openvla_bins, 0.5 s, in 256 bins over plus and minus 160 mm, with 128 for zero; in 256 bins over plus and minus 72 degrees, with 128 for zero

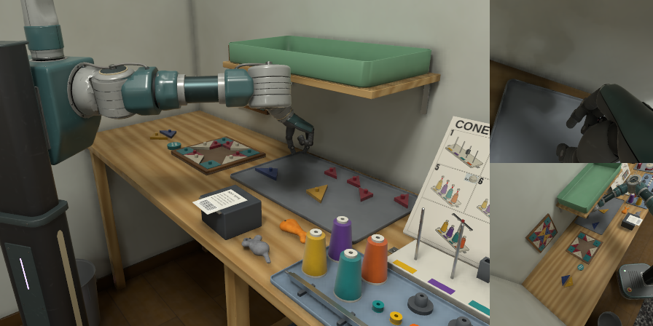R 179 -42 1365, 3 92 39, 97 -13 22, 12, tips 15 27 125, 15 66 125, 6 44 74, -10 41 66, -21 39 59. Base. Camera 558, -3 -92 -39

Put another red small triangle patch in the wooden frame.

189 146 86 128 137 132 31 128 128 128 128 128 128 128 128 128 128 128 128 128 128 128 128 128 128
